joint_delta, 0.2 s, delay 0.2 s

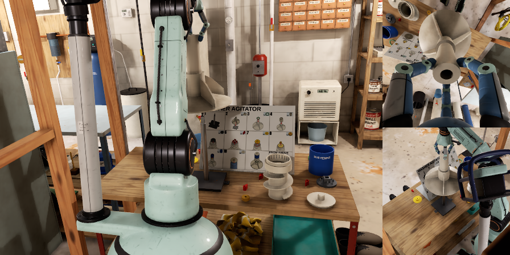R joints -6 7 53 -1 111 -76, 416 42 1318, -1 1 -100, 13 99 1, 46, tips 0 -31 146, 27 16 146, -27 16 146. Torso joints 223. Base. Camera -765 -282 1409, 90 27 -33, 26 -96 -7

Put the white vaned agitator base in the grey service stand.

R528517484501496475485t500520492i475486488m525485487 B500500500
